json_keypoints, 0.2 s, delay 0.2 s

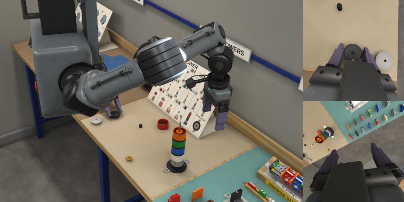R 446 -295 428, 0 0 -100, 0 -100 0, 94. L 243 364 27, 22 -65 -73, -95 -33 1, 55. Base. Camera -47 -1212 1160, 24 80 -55, 96 -27 3
{"right": {"points": [445.8, -295.3, 548.1, 445.8, -238.4, 428.1, 445.8, -352.4, 428.2]}, "left": {"points": [216.5, 441.1, 115.0, 207.1, 351.4, 27.4, 278.1, 375.8, 26.8]}, "base": [0.0, 0.0, 0.000]}

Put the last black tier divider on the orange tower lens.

{"right": {"points": [445.7, -295.1, 548.1, 445.8, -238.2, 428.1, 445.7, -352.2, 428.1]}, "left": {"points": [227.6, 413.5, 172.9, 223.4, 324.8, 85.1, 288.0, 349.1, 84.6]}, "base": [0.0, 0.1, 0.000]}
